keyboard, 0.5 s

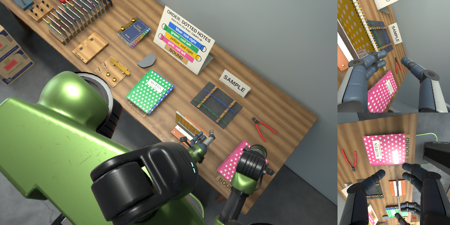R 297 1107 198, 0 100 0, -68 0 -74, 37, tips 0 -27 145, 12 26 147, -12 26 147. L 147 1128 317, 44 47 76, 65 -76 9, 32, tips 0 25 145, 12 -24 147, -12 -24 146. Base. Camera 1336, -1 94 35, 100 1 0

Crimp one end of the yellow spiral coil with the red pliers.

L> a25 f2 w25 k29 q7 j2
